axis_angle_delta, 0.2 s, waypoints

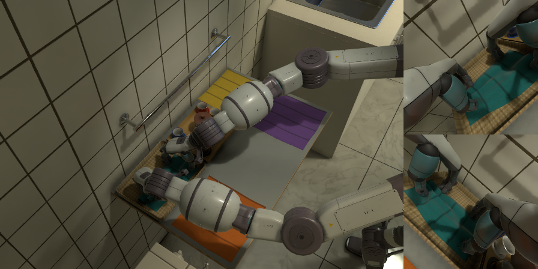R 925 220 25, 2 -1 -100, 100 0 2, 79, tips 21 9 153, 30 108 155, 6 108 154. L 974 374 26, 2 -1 -100, -89 45 -2, 40, tips 21 -27 153, 30 -87 154, 6 -88 154. Base. Camera 507 987 1278, 24 -58 -78, -94 -35 -2

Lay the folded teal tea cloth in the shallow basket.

right rotation: -0.11 -0.99 0.03 0.1; gripper: 7.9; thumb: -0.1 0.1 0.0; index: 0.0 0.1 0.0; middle: 0.0 0.0 0.0
left position: 0.1 -0.1 -0.1; rotation: -0.60 -0.79 -0.11 0.2; gripper: 3.8; thumb: 0.0 -0.1 0.0; index: 0.0 0.0 0.0; middle: 0.0 0.1 0.0
base: 0.0 0.0 0.0
